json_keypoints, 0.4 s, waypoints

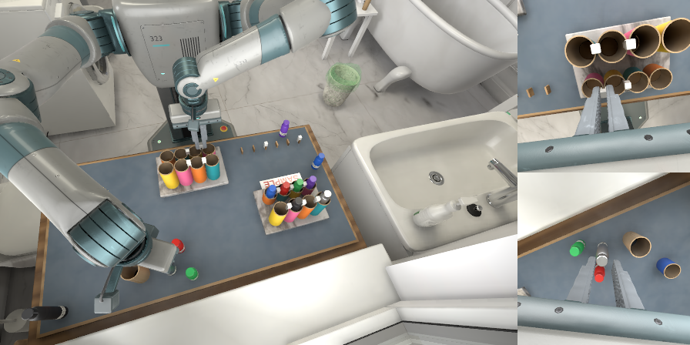R 763 -173 161, 0 0 -100, -55 -84 0, 30. L 435 -5 112, 0 0 -100, -6 -100 0, 11. Base. Camera 901 -46 778, -42 24 -88, 32 94 11
{"right": {"points": [763.5, -173.5, 281.4, 776.7, -152.0, 161.4, 749.2, -193.8, 161.3]}, "left": {"points": [435.5, -4.9, 232.2, 434.5, -20.6, 112.3, 436.2, 10.2, 112.2]}, "base": [0.0, 0.0, 0.000]}

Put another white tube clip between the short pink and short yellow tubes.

{"right": {"points": [764.6, -170.1, 264.4, 777.8, -148.7, 144.4, 750.3, -190.5, 144.4]}, "left": {"points": [436.6, -5.9, 219.6, 435.8, -16.2, 99.6, 437.0, 3.8, 99.6]}}
